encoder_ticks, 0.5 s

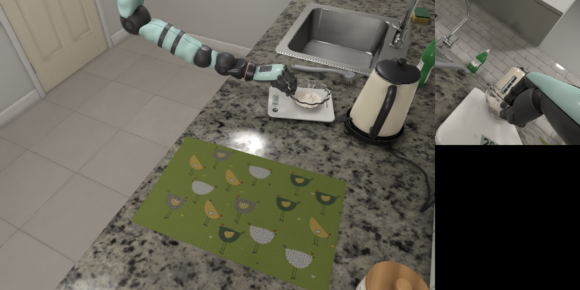R joints -9 -10 86 -4 4 -4, 491 111 63, 67 12 -73, 70 20 68, 2, tips 15 37 124, 21 54 126, 5 54 125, -12 58 121, -29 49 109. Torso joints 494. Base. Camera 685 -783 738, -32 60 -73, 89 46 -1
1946,1939,3023,2004,2092,2005,2,15,37,124,21,54,126,5,54,125,-12,58,121,-29,49,109,494,0,0,2048

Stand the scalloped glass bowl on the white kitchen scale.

1946,1939,3022,2005,2093,2005,26,15,25,124,22,70,125,5,67,125,-13,71,121,-32,66,109,494,0,0,2048
